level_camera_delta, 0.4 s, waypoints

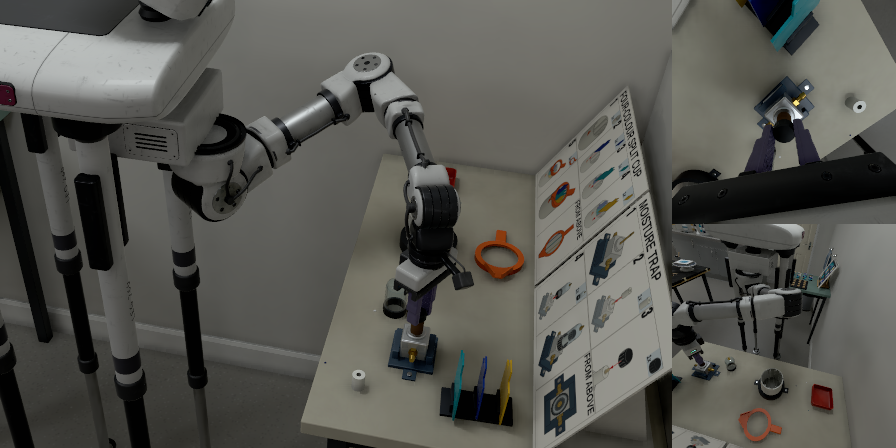R 185 936 1020, 0 100 0, -67 0 -75, 25. Base. Camera 1037, 3 59 80, 100 -4 0

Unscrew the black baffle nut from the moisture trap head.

R498496501502395499475 B500500500
